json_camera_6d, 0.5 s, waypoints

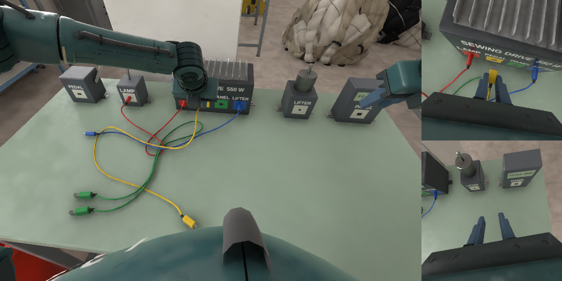R 350 -81 433, -1 20 98, 100 -2 2, 30. L -32 -109 607, 7 22 97, 99 7 -9, 16. Base. Head 7 48. Camera 1276, 0 -67 -74
{"right": {"position": [0.350, -0.081, 0.433], "rotation": [-0.027, -0.979, 0.203, 1.000, -0.024, 0.016], "gripper": 0.030}, "left": {"position": [-0.032, -0.109, 0.607], "rotation": [0.089, -0.974, 0.209, 0.994, 0.072, -0.085], "gripper": 0.016}, "base": [0.000, 0.000, 0.000], "head": [0.122, 0.839]}

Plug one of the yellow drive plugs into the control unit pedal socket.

{"right": {"position": [0.350, -0.081, 0.433], "rotation": [-0.027, -0.979, 0.203, 1.000, -0.024, 0.017], "gripper": 0.030}, "left": {"position": [-0.029, -0.100, 0.640], "rotation": [0.083, -0.974, 0.209, 0.995, 0.067, -0.079], "gripper": 0.000}, "base": [0.000, 0.000, 0.000], "head": [0.121, 0.839]}
